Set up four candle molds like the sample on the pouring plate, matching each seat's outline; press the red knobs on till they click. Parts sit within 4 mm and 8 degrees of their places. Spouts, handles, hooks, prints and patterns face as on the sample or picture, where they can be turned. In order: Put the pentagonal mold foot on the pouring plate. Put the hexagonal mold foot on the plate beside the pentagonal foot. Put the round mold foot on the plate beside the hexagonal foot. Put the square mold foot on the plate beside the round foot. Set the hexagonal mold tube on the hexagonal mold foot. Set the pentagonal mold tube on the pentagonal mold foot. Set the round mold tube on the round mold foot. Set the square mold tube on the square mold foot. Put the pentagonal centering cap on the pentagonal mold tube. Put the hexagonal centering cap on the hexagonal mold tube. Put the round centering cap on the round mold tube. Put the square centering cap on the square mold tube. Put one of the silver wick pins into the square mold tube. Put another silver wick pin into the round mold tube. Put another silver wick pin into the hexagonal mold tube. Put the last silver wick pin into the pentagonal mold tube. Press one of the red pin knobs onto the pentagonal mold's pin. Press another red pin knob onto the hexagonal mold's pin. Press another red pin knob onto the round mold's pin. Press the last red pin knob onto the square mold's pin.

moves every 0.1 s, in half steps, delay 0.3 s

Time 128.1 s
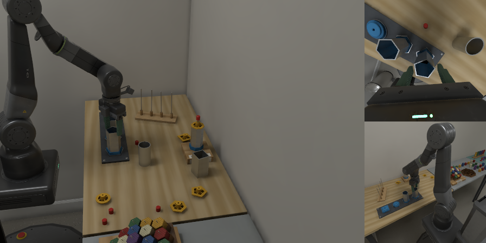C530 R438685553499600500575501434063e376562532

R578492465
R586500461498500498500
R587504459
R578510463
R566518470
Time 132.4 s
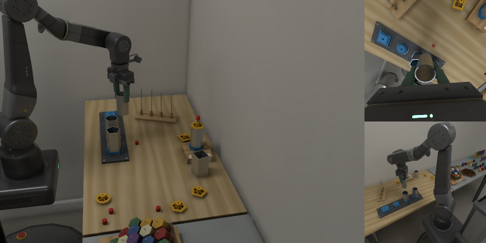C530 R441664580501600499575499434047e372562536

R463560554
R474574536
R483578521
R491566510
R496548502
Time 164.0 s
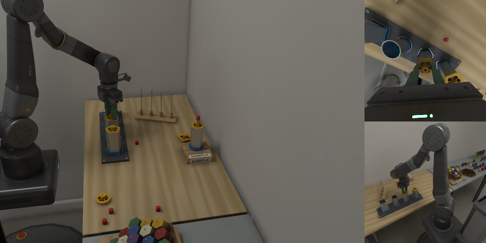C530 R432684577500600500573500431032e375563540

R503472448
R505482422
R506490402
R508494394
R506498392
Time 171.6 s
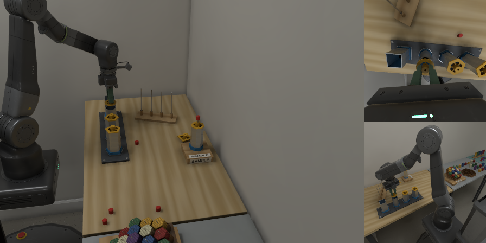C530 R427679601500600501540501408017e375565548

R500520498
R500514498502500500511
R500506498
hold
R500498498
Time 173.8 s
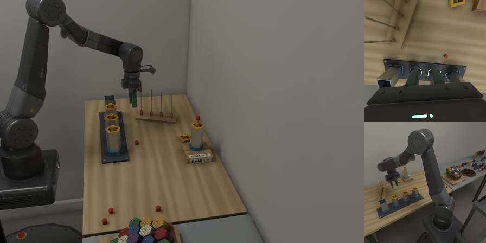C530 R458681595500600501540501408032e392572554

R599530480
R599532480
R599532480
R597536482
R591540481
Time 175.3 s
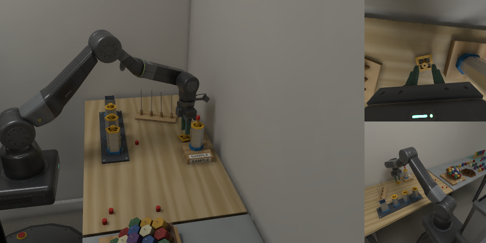C530 R511706586500600500540500408032e433603562

R498512500
R498524500
R498528500
R498526500500500500479
R498516500
R498508498
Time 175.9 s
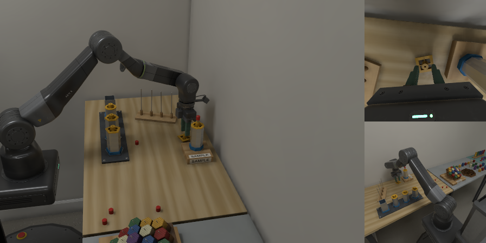C530 R511710586500600500540500408032e434605563

hold
hold
hold
hold
R498496498500500500490
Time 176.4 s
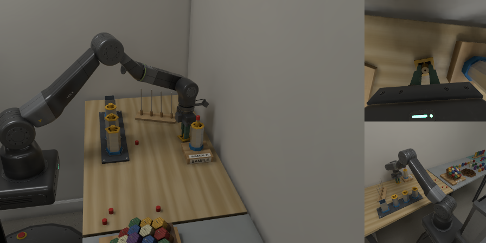C530 R511713586500600500540500408017e435606563

R496484500
R488468503500502500500
R467448512500504500500
R445436521500504500500
R426436530500506500500
R414444535500508500500
R410452539500508500500
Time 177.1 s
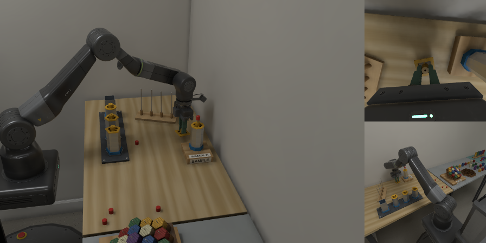C530 R504703589500600500538500407017e428598563

R408456539500508500500
R406462538500508500500
R404464538500508502500
R404466538500510502500
R403468540502510500500
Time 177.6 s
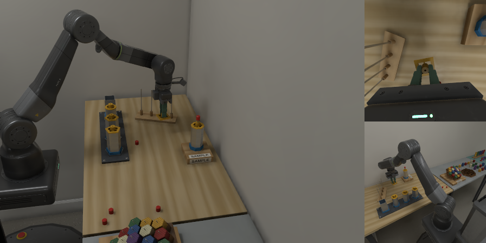C530 R480691599501600499531499405017e410584563

R403468540502508500500
R402470538500508500500
R402472538500508502500
R401472540500508502500
R401474540500508500500
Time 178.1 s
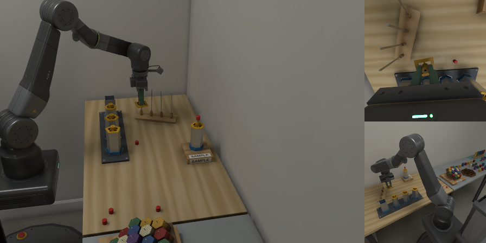C530 R454683610501600499523499403017e392575562

R404478538500510500500
R414484535502508502500
R428492530502506502500
R449504519500504500500
R467514510500504500500
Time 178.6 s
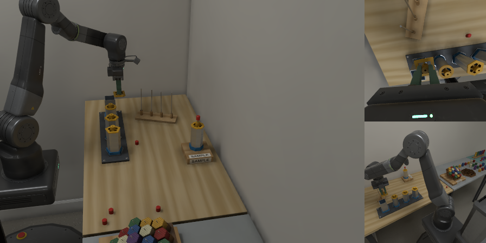C530 R429677621501600499515499401017e378570561

R486516503
R498512500
R500506498
hold
hold
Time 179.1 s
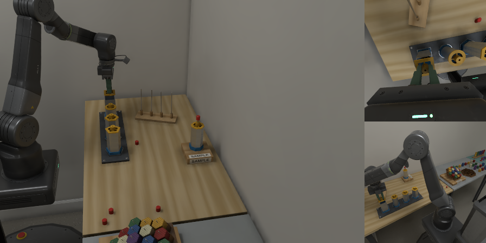C530 R421679625500600499512499401017e376570562

hold
R500504498
R500512498500498500500
R500518498
R500522498
R498518498
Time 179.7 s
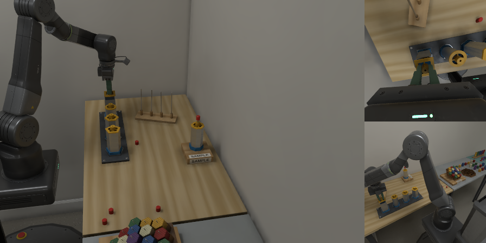C530 R421681624500600499513499401017e376570563

R498512498502500500511
hold
R500500498500500500500
hold
hold
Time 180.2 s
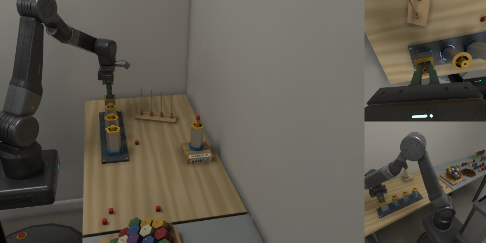C530 R421685624500600500513500401017e377571565

R500498498
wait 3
R500496498
R500484498
R502472498
R514464501500496500500
R532462506500492500493
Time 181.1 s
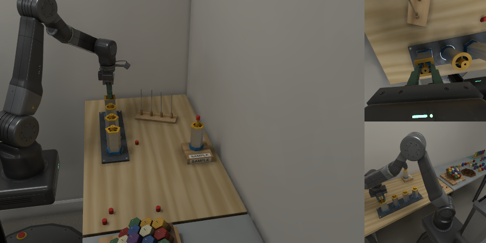C530 R421685625500600500513500401028e377571564

R561462514500484500500
R583466517500478500500
R597470520500476500500
R597474520500476500500
R589480517500478500500
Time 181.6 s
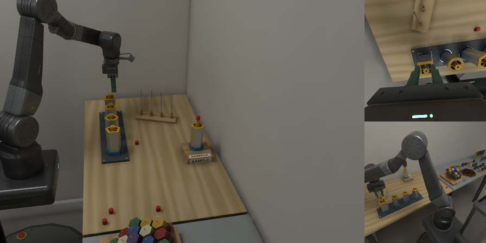C530 R431675627500600500522500402028e381572565

R575490515502482500500
R553502511502486498500
R534512506500490498500
R514516501
R504516498
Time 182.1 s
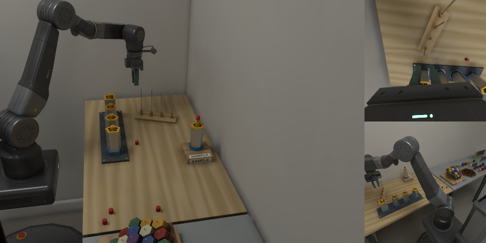C530 R454671632499600500540500408021e393580572

R498508498
hold
hold
hold
R498506498
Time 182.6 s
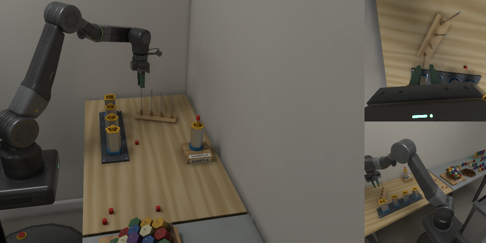C530 R457674633500600500543500410021e395582574

R500520500
R500530500
R498534500500500500479
R498524498
R498512498
hold
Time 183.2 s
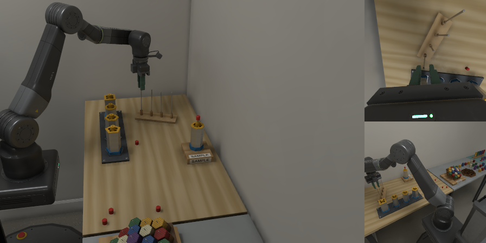C530 R458679633500600500543500410021e396583575

hold
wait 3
R498496498
R498482498
R498464498
R498442496
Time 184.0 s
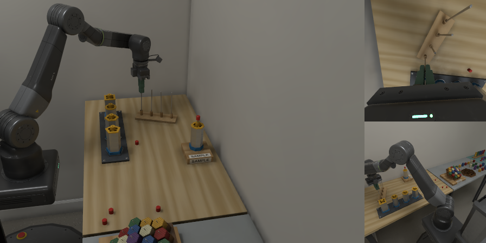C530 R457682633500600500543500410003e396584576

R490428493
R469422490
R445424485
R427428480502500498500
R417430479
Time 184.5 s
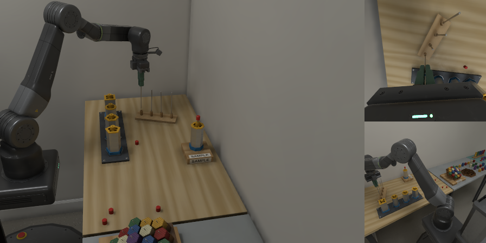C530 R456669633500600500543500410003e392579571

R409434477
R411438477500500500500
R419448477500500498500
R431462480
R451484487
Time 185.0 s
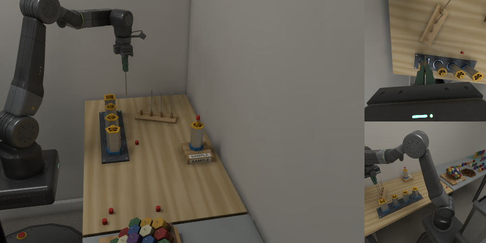C530 R435651628501600501543500410003e376568556

R470500492
R486510495
R496510496
R500506496
hold
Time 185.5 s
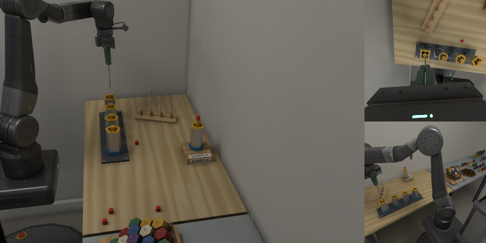C530 R422645625502600501543500410003e370565550

hold
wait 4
R498502498
R498510498
R496518498502500500500
R498522498
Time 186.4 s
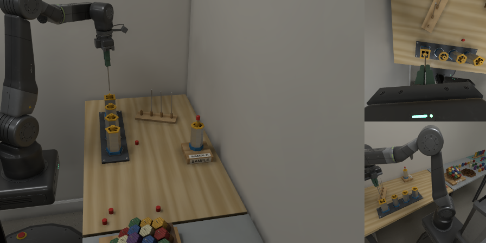C530 R421647624502600501543500410003e370565550

R498522498
R500518498
R500514498
hold
hold
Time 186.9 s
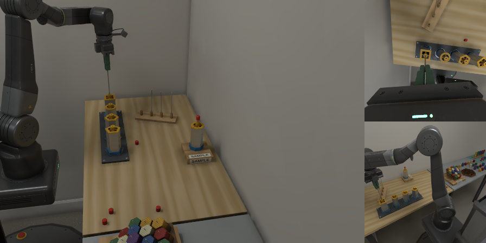C530 R421652624502600502543501410003e370565551

hold
R498502498
R498512498
R500526498
R500548496
R500566496
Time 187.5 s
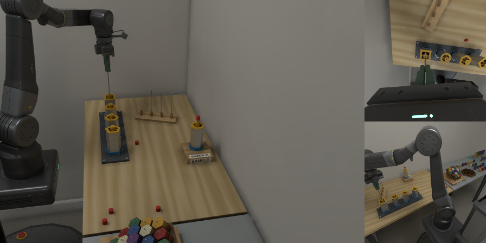C530 R421654625502600502543501410003e371565551

R500572498
R500570498
R500560498
R498548498
R498536498
